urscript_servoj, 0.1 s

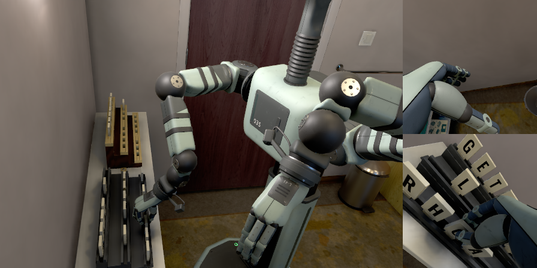R joints 98 -1 47 95 63 28 29, 498 -66 59, 0 -1 -100, 94 -35 0, 6, tips 13 29 105, 20 46 106, 5 48 105, -8 34 55. L joints 164 54 46 111 80 -9 -27, 461 343 433, 0 0 -100, -96 -29 0, 81, tips 13 10 103, 18 -89 104, 3 -89 105, -11 -90 102. Torso joints 802. Base. Camera 767 573 862, -48 -68 -55, -85 52 10
servoj([1.7120, -0.0219, 0.8126, 1.6557, 1.1028, 0.4974, 0.4989]) # right
rq_move(237) # right
set_thumb([0.013, 0.029, 0.105]) # right
set_index([0.020, 0.046, 0.106]) # right
set_middle([0.005, 0.048, 0.105]) # right
set_ring([-0.008, 0.034, 0.055]) # right
servoj([2.8602, 0.9484, 0.8061, 1.9397, 1.3882, -0.1591, -0.4719]) # left
rq_move(0) # left
set_thumb([0.013, 0.010, 0.103]) # left
set_index([0.018, -0.089, 0.104]) # left
set_middle([0.003, -0.089, 0.105]) # left
set_ring([-0.011, -0.090, 0.102]) # left
set_torso([0.802])
set_base([0.000, 0.000, 0.0000])

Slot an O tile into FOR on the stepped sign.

servoj([1.7688, 0.0104, 0.8643, 1.7131, 1.1556, 0.4726, 0.5077]) # right
rq_move(255) # right
set_thumb([0.014, 0.041, 0.101]) # right
set_index([0.019, 0.042, 0.104]) # right
set_middle([0.005, 0.044, 0.103]) # right
set_ring([-0.008, 0.034, 0.053]) # right
servoj([2.8612, 0.9479, 0.8065, 1.9396, 1.3891, -0.1602, -0.4719]) # left
set_base([0.000, 0.000, 0.0002])
